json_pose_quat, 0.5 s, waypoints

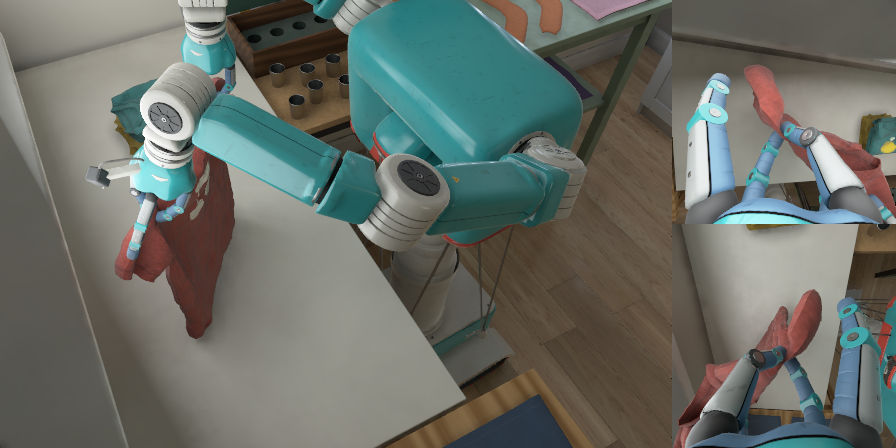R 426 -146 1124, 4 -11 -99, -67 74 -11, 0, tips 0 -5 124, 75 0 122, 0 8 124, -75 0 122. L 600 52 1129, 30 -17 -94, 69 -64 34, 0, tips 0 5 125, 76 0 122, 0 -8 125, -76 0 122. Base. Camera 662 646 1799, -32 -52 -79, -86 51 1
{"right": {"position": [0.426, -0.146, 1.124], "rotation": [0.001, 0.359, -0.931, 0.060], "gripper": 0.000, "thumb": [0.000, -0.005, 0.124], "index": [0.075, 0.000, 0.122], "middle": [0.000, 0.008, 0.124], "ring": [-0.075, 0.000, 0.122]}, "left": {"position": [0.600, 0.052, 1.129], "rotation": [0.141, 0.899, 0.402, 0.104], "gripper": 0.000, "thumb": [0.000, 0.005, 0.125], "index": [0.076, 0.000, 0.122], "middle": [0.000, -0.008, 0.125], "ring": [-0.076, 0.000, 0.122]}, "base": [0.000, 0.000, 0.000]}

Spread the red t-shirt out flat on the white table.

{"right": {"position": [0.409, -0.139, 1.154], "rotation": [-0.013, 0.297, -0.951, 0.090], "thumb": [0.000, 0.020, 0.104], "middle": [0.000, -0.027, 0.094]}, "left": {"position": [0.615, 0.027, 1.160], "rotation": [0.192, 0.925, 0.292, 0.147], "thumb": [0.000, -0.024, 0.103], "index": [0.075, 0.000, 0.122], "middle": [0.000, 0.030, 0.092]}}
